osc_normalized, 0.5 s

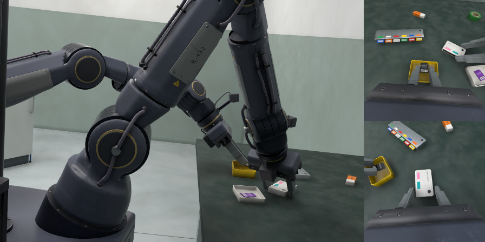R 344 -532 18, 55 -27 -79, -45 -89 -1, 53. L 471 -441 40, 2 -72 -70, -100 -4 0, 23. Camera -720 -394 365, 97 10 -20, 13 -99 11

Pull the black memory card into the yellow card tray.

[0.000, -0.004, -0.001, 0.000, 0.000, 0.000, -0.20, -0.002, -0.001, -0.092, 0.002, 0.002, 0.013, 0.68]
